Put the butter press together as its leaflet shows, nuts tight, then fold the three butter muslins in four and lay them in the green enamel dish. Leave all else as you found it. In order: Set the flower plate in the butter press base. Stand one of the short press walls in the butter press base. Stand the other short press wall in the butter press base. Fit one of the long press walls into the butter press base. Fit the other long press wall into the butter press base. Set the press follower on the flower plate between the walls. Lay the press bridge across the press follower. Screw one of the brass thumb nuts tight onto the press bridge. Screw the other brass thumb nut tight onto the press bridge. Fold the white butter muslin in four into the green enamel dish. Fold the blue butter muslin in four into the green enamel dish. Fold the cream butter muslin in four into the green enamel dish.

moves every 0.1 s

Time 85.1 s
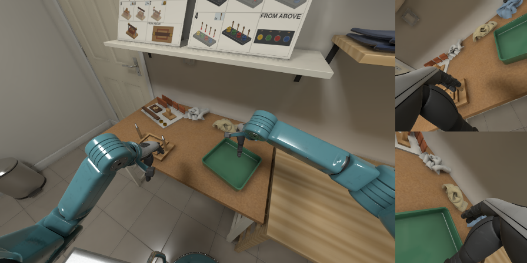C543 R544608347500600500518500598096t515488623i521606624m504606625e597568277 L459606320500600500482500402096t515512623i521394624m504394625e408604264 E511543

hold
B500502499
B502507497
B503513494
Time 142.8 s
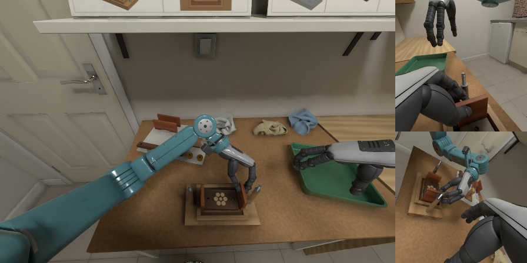C543 R578575291500600500418500558096t515488623i521606624m504606625e634542218 L533599294506581441400504496004t516463624i521444625m504444625e447589294 E511543

L500500500500497502500
L500500500501497502500
hold
hold
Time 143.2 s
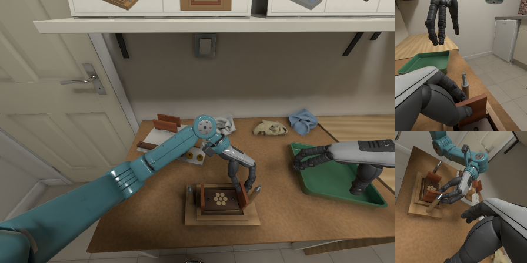C543 R578575291500600500418500558096t515488623i521606624m504606625e634542218 L533599294506581442400502492004t515463624i520444625m504444625e446589294 E511543

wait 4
L499501500499501500500
L499501501499502499500
hold
L500501500500502499500
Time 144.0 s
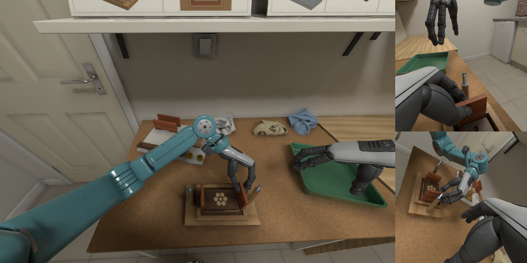C543 R578576291500600500418500558096t515488623i521606624m504606625e634542218 L533599294506581441400503494004t515463624i520444625m504444625e447589293 E511543

L500501500500502499500
L500501500499502499500t505473488i500520490m501508496
L500500500499502499500
L500500500500502499500
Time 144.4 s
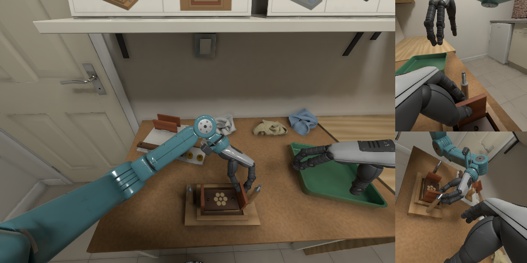C543 R578576291500600500418500558096t515488623i521606624m504606625e634542218 L533600294505580440400505497004t515463624i518444625m504444625e447589293 E511543

L500500500500501499500
hold
hold
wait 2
L500500500500501500500t503473488i502521490
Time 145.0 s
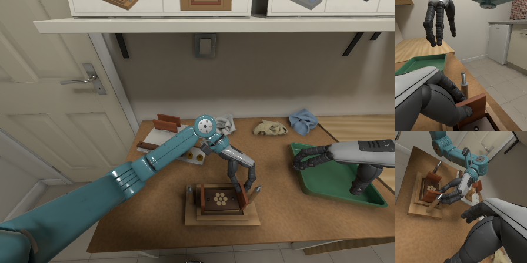C543 R578575291500600500418500558096t515488623i521606624m504606625e634542218 L533600294506580440400506498004t516463624i518444625m504444624e447589293 E511543

hold
hold
L500500500501501499500
hold
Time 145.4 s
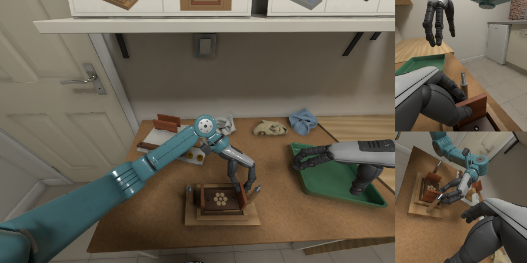C543 R578575291500600500418500558096t515488623i521606624m504606625e634542218 L533600294505580441400506500004t515463624i520444625m505444625e448589293 E511543

L500500499501501500500i500520491
L500500499501501500500
hold
L500500499501501499500
